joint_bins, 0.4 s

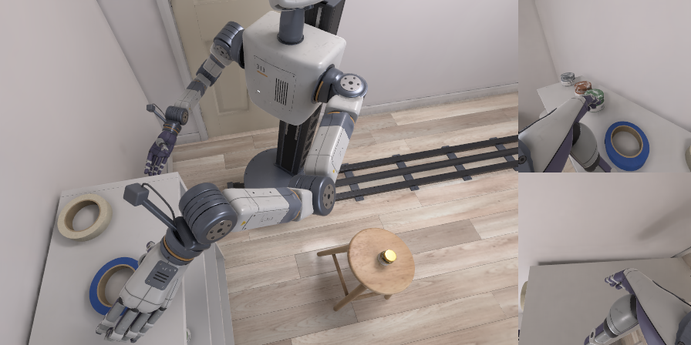R joints -14 39 -3 123 -143 20 -50, 520 -227 872, 61 75 25, 70 -36 -62, 96, tips 15 -12 123, 21 106 124, 4 106 125, -13 107 122, -28 104 102. L joints 82 16 -30 62 37 -77 54, 790 147 1148, 33 -52 -79, -92 -37 -13, 96, tips 15 27 115, 21 -120 115, 4 -120 117, -12 -121 112, -28 -117 92. Torso joints 599. Base. Camera 695 373 1649, -40 -31 -86, -60 80 -1

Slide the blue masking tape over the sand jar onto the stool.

128 128 128 128 128 128 128 255 128 128 128 128 128 128 128 128 128 128 128 128 128 128 128 129 120 126 118 124 135 128 253 128 128 128 128 128 128 128 128 128 128 128 128 128 128 128 128 128 128 128
